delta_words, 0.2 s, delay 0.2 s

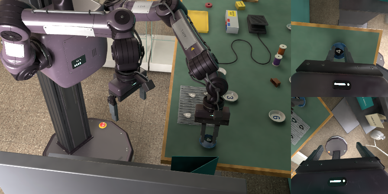R -53 726 681, 0 100 0, -68 0 -74, 110. L 211 903 689, -4 95 -31, -99 0 14, 28. Base. Camera 935, 0 71 70, 100 1 0

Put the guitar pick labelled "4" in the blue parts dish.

R tipaway 0 L right 0 open 7 B500500500
